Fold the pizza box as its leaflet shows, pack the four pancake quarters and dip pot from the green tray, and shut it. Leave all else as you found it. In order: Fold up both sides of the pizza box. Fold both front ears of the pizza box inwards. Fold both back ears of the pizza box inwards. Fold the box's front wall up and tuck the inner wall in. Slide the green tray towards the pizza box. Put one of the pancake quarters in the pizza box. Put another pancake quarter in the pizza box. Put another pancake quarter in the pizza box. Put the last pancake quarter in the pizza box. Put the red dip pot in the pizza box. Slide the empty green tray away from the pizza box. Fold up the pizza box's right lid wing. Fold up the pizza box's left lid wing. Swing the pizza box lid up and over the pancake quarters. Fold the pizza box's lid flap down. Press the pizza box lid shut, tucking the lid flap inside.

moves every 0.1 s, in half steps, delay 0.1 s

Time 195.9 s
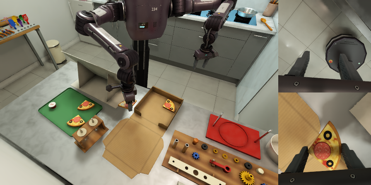C547 R489662374500600500467500594066e439571425 L601654452500600500402500478059e637570514

R614500516498504499500e603508494
R609508533498506499500e587510501
R603510550500506500500e579504507
R586516571500506500500e555506506
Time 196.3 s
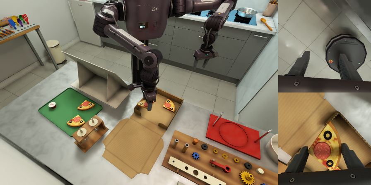C547 R515663377500600500472500596066e460571423 L601654452500600500402500478059e637570514

R566520590498508499500e531512503
R544524604501508498500e504512500
R525522604501506498500e496508499
R509514566e500502500
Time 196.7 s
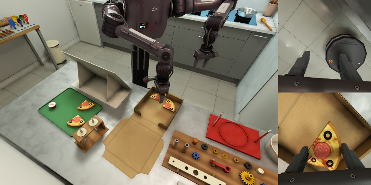C547 R531667396500600499477500597066e466573424 L601654452500600500402500478059e637570514

Re508502501
R499498502
hold
hold
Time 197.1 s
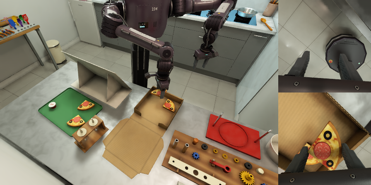C547 R533669404500600499478501598066e466573424 L601654452500600500402500478059e637570514

hold
R493498502
hold
hold
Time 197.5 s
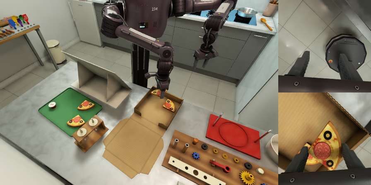C547 R532669404500600500478500598066e466573424 L601654452500600500402500478059e637570514

R496500500
hold
R497498503
R497512503
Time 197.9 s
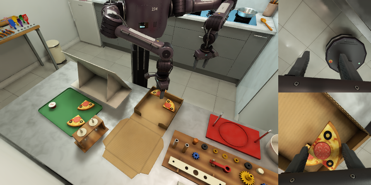C547 R532669404500600500478500598066e465573424 L601654452500600500402500478059e637570514

R497548501
R497574501
R499570502500502500500
R497552501
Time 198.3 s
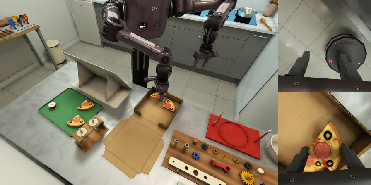C547 R532679404500600500478500598066e467579424 L601654452500600500402500478059e637570514

R497532501
R497518503500500500518
hold
hold
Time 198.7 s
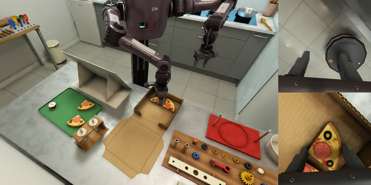C547 R532687404500600500479500598066e469584424 L601654452500600500402500478059e637570514

hold
hold
hold
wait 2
R497446501
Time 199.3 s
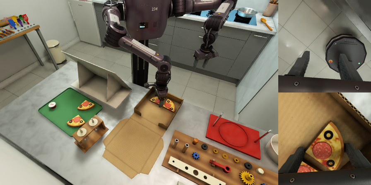C547 R532687404500600500479500598084e469584424 L601654452500600500402500478059e637570514

R493396497e484438498
R473390475e475434499
R452408452500498500503e468446501
R435424435
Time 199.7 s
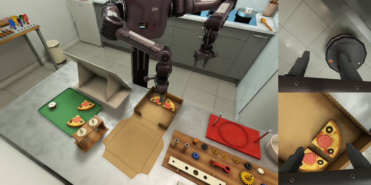C547 R530671401500600500479500598084e464574424 L601654452500600500402500478059e637570514

R423436426500498500500
R417444426500498500500e466464506
R413448430500498500500e470458510
R406452437500496500500e469466509
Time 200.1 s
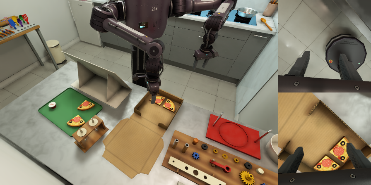C547 R514656385500600500477500597087e454564424 L601654452500600501402500478059e637570514

R401456441e465478508
R393464449499498502500e460486508
R387474459499496502500e455488511
R380484471500496500500e448490512
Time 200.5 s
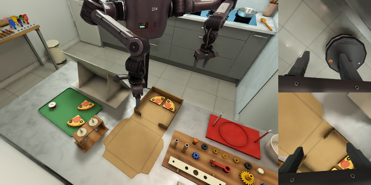C547 R493647372500600500475500597087e445558427 L601654452500600500402500478059e637570514

R377494485
R376506500500498500500
R377516513499496502500
R384526524499496502500
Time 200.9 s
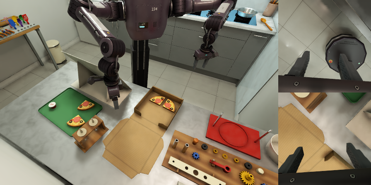C547 R467646368500600500473500596087e430557431 L601654452500600500402500478059e637570514

R387534534500496500500
R391540544
R398546553500498500500
R405552558e426546549
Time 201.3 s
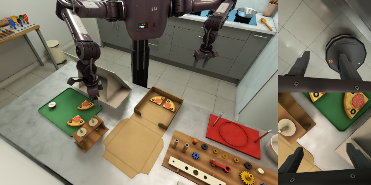C547 R442653374500600500470500595087e411560439 L601654452500600500402500478059e637570514

R408554561500498500500e427554556
R414558562500498500500e441544554
R427560556e454546549
R453570540499498502500e476548525
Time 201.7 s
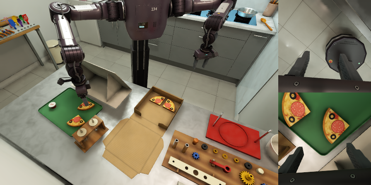C547 R421665387501600500468500595087e395570452 L601654452500600500402500478059e637570514

R477574521e495534502
R493546508e505518491
R501514503
hold
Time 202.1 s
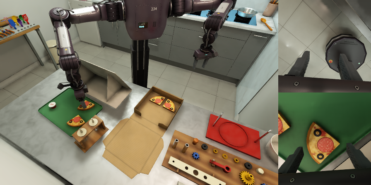C547 R414679393500600500467500595087e392578456 L601654452500600501402500478059e637570514

hold
hold
hold
R502498501
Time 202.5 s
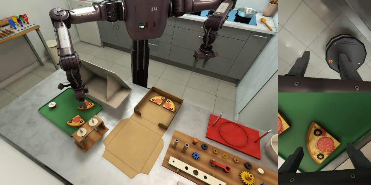C547 R414679393500600500467500595087e392578456 L601654452500600500402500478059e637570514

R504498501
hold
R501498503
hold
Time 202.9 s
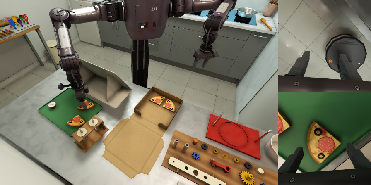C547 R415679393500600500468500595087e392578456 L601654452500600500402500478059e637570514

hold
R502516501500498500500
R503534499501496498497
R502538501
R500528500e506518490
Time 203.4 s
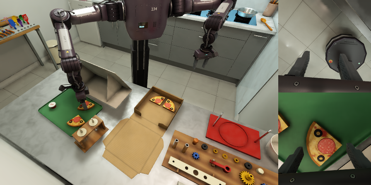C547 R415683392500600500466500594087e393579454 L601654452500600500402500478059e637570514

R499514502
hold
hold
R501498503500500500497
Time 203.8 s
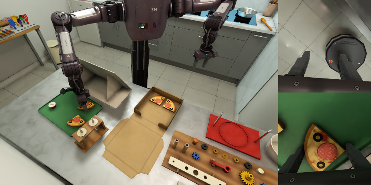C547 R415687392501600500466500594084e393581454 L601654452500600500402500478059e637571514

hold
R501498503500500500497
R501498503
R501498503499500502497
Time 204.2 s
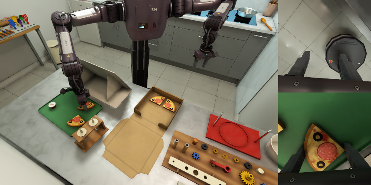C547 R415687392501600500466500594078e393581453 L601654452500600500402500478059e637571514

hold
hold
hold
R500498500500500500497
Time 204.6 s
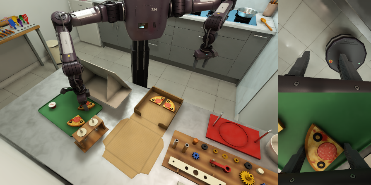C547 R415687392500600500466500594076e393581453 L601654452500600500402500478059e637571514

hold
hold
R500480504
R501456503498500499497
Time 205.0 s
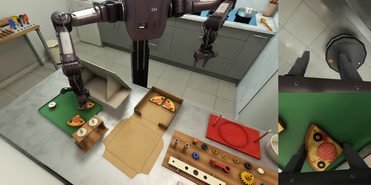C547 R415687392500600500466500594074e394581453 L601654452500600500402500478059e637571514

R508420497498502499500
R516392491500508500500
R544394474500520500500
R572412457502534501497e545462444
